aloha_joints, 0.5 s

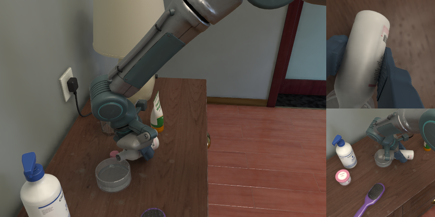R joints -25 73 64 -21 61 -36, 628 198 842, -11 -40 -91, -96 27 0, 45. Torso joints 305. Camera 309 705 1391, 39 -73 -56, -89 -46 -2
[-0.443, 1.267, 1.113, -0.364, 1.069, -0.632, 0.50, 0.305]

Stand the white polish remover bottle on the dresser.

[-0.378, 1.100, 1.397, -0.192, 0.687, -0.723, 0.48, 0.305]
